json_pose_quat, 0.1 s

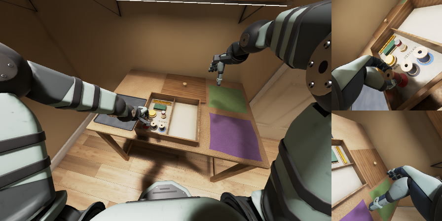R 530 -238 299, 0 0 -100, 100 0 0, 81, tips 13 -10 103, 18 89 104, 3 90 105, -11 90 102. L 481 89 67, -2 -3 -100, -96 27 1, 24, tips 12 -20 104, 20 -56 106, 5 -57 105, -9 -36 47. Base. Head -3 51. Camera 130 -5 577, 63 -4 -78, -6 -100 0
{"right": {"position": [0.530, -0.238, 0.299], "rotation": [0.001, -0.707, -0.707, 0.001], "gripper": 0.081, "thumb": [0.013, -0.010, 0.103], "index": [0.018, 0.089, 0.104], "middle": [0.003, 0.090, 0.105], "ring": [-0.011, 0.090, 0.102]}, "left": {"position": [0.481, 0.089, 0.067], "rotation": [0.018, 0.604, -0.797, 0.004], "gripper": 0.024, "thumb": [0.012, -0.020, 0.104], "index": [0.020, -0.056, 0.106], "middle": [0.005, -0.057, 0.105], "ring": [-0.009, -0.036, 0.047]}, "base": [0.000, 0.000, 0.000], "head": [-0.058, 0.890]}

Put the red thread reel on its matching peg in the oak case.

{"right": {"position": [0.529, -0.238, 0.299], "rotation": [0.000, -0.707, -0.707, 0.001]}, "left": {"position": [0.480, 0.089, 0.062], "gripper": 0.009, "thumb": [0.014, -0.037, 0.100], "index": [0.019, -0.046, 0.103], "middle": [0.005, -0.050, 0.102]}}
